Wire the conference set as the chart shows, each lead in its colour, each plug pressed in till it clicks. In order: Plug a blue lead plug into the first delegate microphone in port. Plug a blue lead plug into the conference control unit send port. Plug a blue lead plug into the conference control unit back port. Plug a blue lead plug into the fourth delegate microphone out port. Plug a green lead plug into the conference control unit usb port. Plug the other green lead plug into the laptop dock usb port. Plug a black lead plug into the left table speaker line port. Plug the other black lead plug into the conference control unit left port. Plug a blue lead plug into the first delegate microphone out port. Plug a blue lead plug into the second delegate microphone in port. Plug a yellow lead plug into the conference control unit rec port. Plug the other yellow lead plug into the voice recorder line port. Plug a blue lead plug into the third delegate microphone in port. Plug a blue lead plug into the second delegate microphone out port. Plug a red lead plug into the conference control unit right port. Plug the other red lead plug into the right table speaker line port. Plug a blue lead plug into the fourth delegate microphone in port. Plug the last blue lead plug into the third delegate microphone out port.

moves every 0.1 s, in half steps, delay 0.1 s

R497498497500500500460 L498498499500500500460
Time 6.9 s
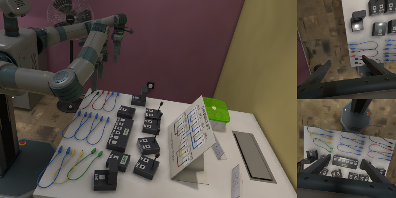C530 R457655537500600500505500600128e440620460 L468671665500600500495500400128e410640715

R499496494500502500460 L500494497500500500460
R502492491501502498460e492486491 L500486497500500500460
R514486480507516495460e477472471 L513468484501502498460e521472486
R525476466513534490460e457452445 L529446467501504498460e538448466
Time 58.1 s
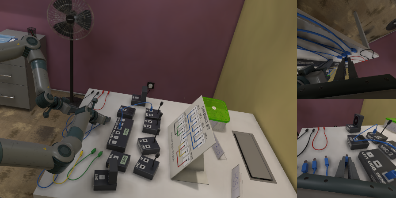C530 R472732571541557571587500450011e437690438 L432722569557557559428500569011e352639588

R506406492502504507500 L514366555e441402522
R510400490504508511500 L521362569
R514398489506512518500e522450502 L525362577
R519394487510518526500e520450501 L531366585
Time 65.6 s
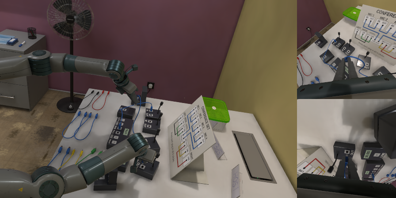C530 R526716473520582553406500535011e442671390 L509676537542582540569500427011e395627517

L495508496
R497496497
hold
hold
hold
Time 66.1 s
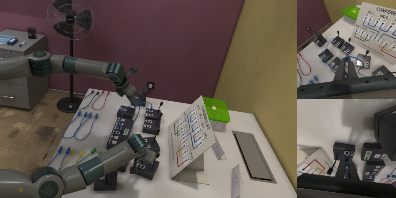C530 R526717473520582553406500535011e442672390 L509678536542582539568500427011e395629517

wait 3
R497502497
R497508497
R497512497
R496510499501500498500
R496508499
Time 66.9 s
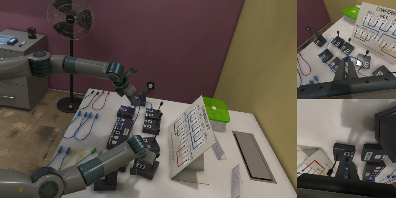C530 R527718473520582553406500535011e442673390 L509678536542582539568500427011e395629517

R497508497
R497510497
R494510498
R497506497
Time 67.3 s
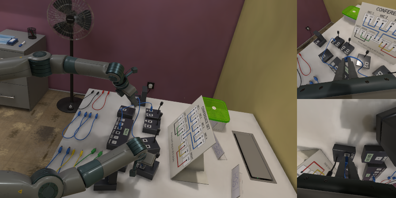C530 R526720473520582554406500535011e442674389 L509678536542582539568500427011e395629517

hold
hold
R496502499
hold
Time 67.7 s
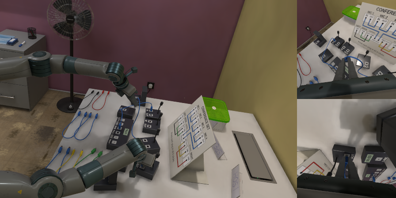C530 R526721473520582554406500535011e442674389 L509678536542582539568500427011e395629517

hold
R496506499
R496510499
R497516497
R497516497
R497520497
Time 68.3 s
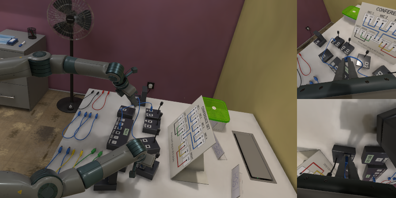C530 R526722473520582554406500535011e441675389 L509677536542582539568500427011e395629517

R497522497
R496522499
hold
hold
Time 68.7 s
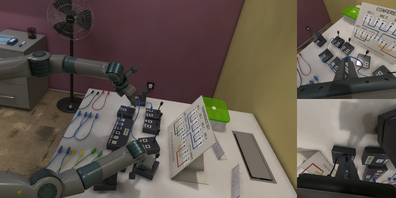C530 R526723473521581554406500535011e441675390 L509677536542582539568500427011e395629517

R496506499
R496500499499502502514
R497498497499502502513
hold
L496494499500500500500
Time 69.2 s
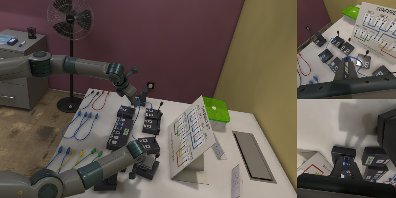C530 R527724473520582554407500536025e441675390 L509678536542582539568500427011e395629517

hold
R494488492
R491476485
R486446470
